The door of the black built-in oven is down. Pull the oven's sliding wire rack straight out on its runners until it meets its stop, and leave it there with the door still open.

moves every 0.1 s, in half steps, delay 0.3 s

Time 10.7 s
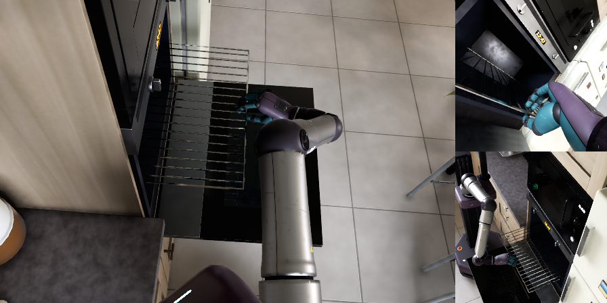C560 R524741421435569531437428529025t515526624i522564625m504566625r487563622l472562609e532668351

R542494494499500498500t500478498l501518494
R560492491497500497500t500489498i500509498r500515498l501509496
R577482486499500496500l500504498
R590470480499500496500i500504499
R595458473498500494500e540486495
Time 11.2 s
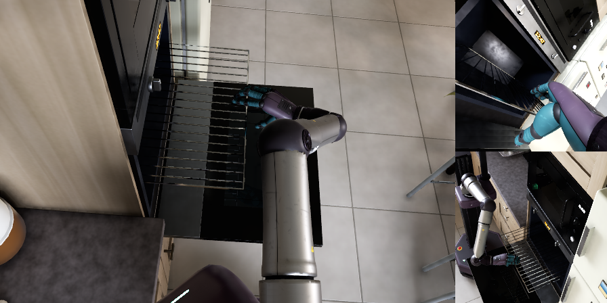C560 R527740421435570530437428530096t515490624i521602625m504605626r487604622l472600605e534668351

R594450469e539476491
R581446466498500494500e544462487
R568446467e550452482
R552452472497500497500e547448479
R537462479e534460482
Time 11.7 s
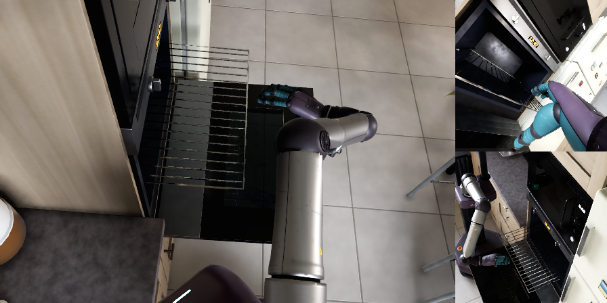C560 R547732416438573529434431531096t515488623i521606624m504606626r487607621l472605602e544664349

R523476487499500498500
hold
hold
hold
hold
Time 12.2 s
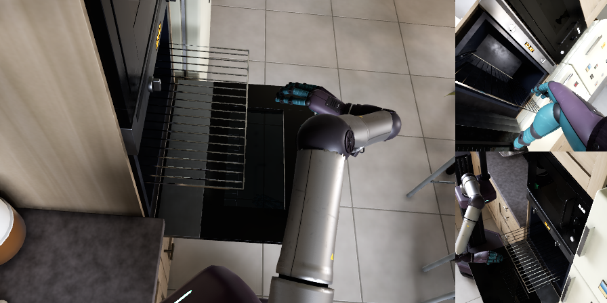C560 R554726412439574529433433532096t515488623i521606624m504606626r487607621l472605602e550656346

hold
hold
hold
hold
hold
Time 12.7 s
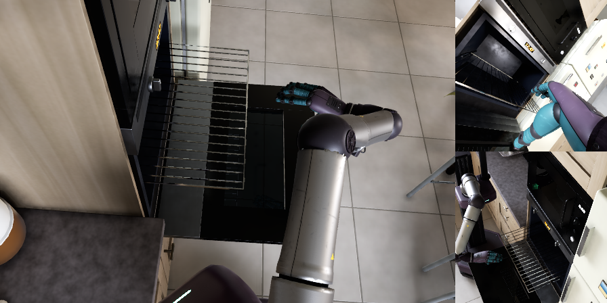C560 R555725412439574529433433532096t515488623i521606624m504606626r487607621l472605602e550656346

hold
hold
hold
hold
hold
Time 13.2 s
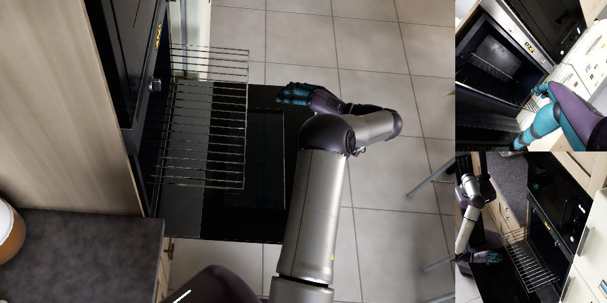C560 R554725412439574529433433532096t515488623i521606624m504606626r487607621l472605602e550656346

done
